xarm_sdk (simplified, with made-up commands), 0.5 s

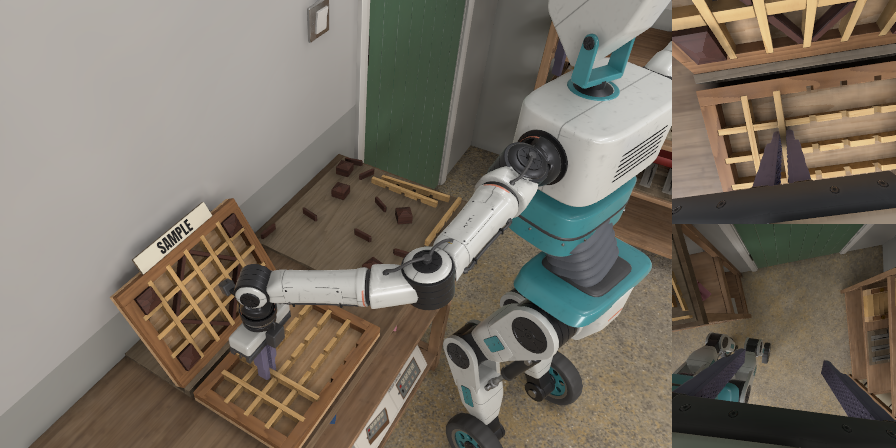R 297 -326 317, 0 0 -100, 0 -100 0, 128. L 190 759 34, 0 0 -100, 32 -95 0, 9. Base. Camera -425 1073 1070, 57 -46 -68, -63 -78 0
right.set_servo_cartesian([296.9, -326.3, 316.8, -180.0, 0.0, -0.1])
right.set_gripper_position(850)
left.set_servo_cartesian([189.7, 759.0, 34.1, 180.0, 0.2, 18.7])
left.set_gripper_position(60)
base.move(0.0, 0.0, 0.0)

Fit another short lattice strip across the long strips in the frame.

left.set_servo_cartesian([189.7, 759.0, 27.4, 180.0, 0.1, 18.7])
left.set_gripper_position(133)
base.move(0.0, 0.1, 0.0)
